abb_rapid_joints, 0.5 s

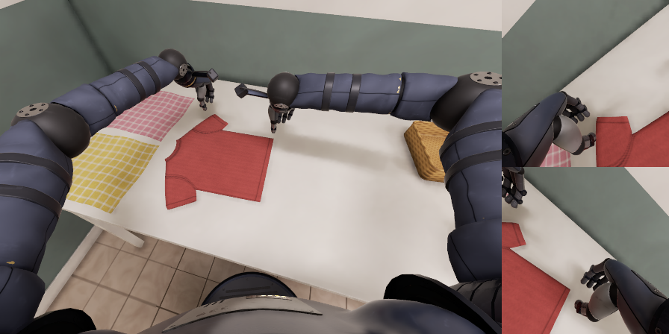R joints 89 32 -100 97 -129 77 -90, 607 -126 101, 0 0 -100, 96 -29 0, 32, tips 15 23 124, 21 70 125, 4 71 125, -13 71 122, -28 73 109. L joints 83 17 -90 49 77 -48 16, 752 102 88, -1 -1 -100, -94 35 0, 31, tips 15 -24 124, 21 -70 125, 4 -70 125, -13 -70 122, -28 -73 109. Torso joints 659. Base. Head -5 55. Camera 122 -6 559, 57 -5 -82, -9 -100 0
T_ROB_R: MoveAbsJ [89.2,31.7,-99.9,97.5,-129.5,77.4,-89.8], vmax, fine, tool0;
T_ROB_R: g_MoveTo 31.9;
T_ROB_R: Set_thumb [14.9,23.5,124.2];
T_ROB_R: Set_index [21.1,70.1,125.4];
T_ROB_R: Set_middle [3.8,70.6,125.1];
T_ROB_R: Set_ring [-12.6,70.5,121.8];
T_ROB_R: Set_little [-27.7,72.9,108.8];
T_ROB_L: MoveAbsJ [82.6,16.8,-89.8,48.9,76.6,-48.0,16.2], vmax, fine, tool0;
T_ROB_L: g_MoveTo 31.2;
T_ROB_L: Set_thumb [15.2,-24.0,123.9];
T_ROB_L: Set_index [21.1,-70.2,125.2];
T_ROB_L: Set_middle [3.9,-70.1,125.2];
T_ROB_L: Set_ring [-12.9,-70.4,121.8];
T_ROB_L: Set_little [-27.8,-73.2,108.8];
Set_torso [658.7];
Set_base [0.0,0.0,0.0];
Set_head [-4.9,55.0];

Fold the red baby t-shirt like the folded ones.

T_ROB_R: MoveAbsJ [83.7,26.0,-102.0,89.6,-134.1,73.8,-86.7], vmax, fine, tool0;
T_ROB_R: g_MoveTo 32.3;
T_ROB_R: Set_thumb [15.0,23.2,124.2];
T_ROB_R: Set_index [21.1,70.7,125.4];
T_ROB_R: Set_middle [3.9,70.6,125.1];
T_ROB_R: Set_ring [-12.6,70.6,121.8];
T_ROB_R: Set_little [-27.7,73.0,108.8];
T_ROB_L: MoveAbsJ [78.3,8.0,-88.1,33.4,77.1,-43.9,10.4], vmax, fine, tool0;
T_ROB_L: g_MoveTo 31.4;
T_ROB_L: Set_thumb [15.3,-23.3,123.8];
T_ROB_L: Set_index [21.0,-69.8,125.1];
T_ROB_L: Set_middle [3.9,-70.0,125.1];
T_ROB_L: Set_little [-27.7,-73.4,108.8];
Set_head [-5.0,55.0];
